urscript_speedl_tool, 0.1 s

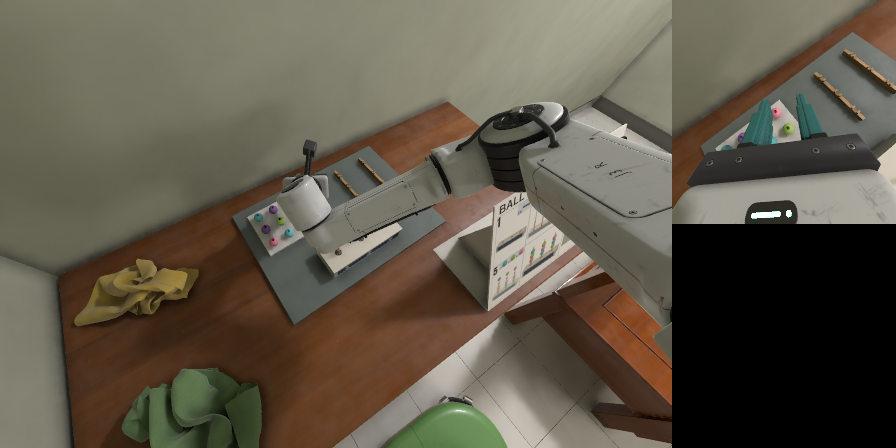R -71 534 440, -6 64 76, 100 0 8, 35. Base. Head -30 60. Camera 667, 0 87 50, 100 0 0

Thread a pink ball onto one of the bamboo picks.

speedl(in_tool([0.000, 0.000, 0.000, 0.00, 0.00, 0.00]), a=5)
rq_move(159)
set_base([-0.085, 0.200, -0.01])
set_head([0.00, 0.00])
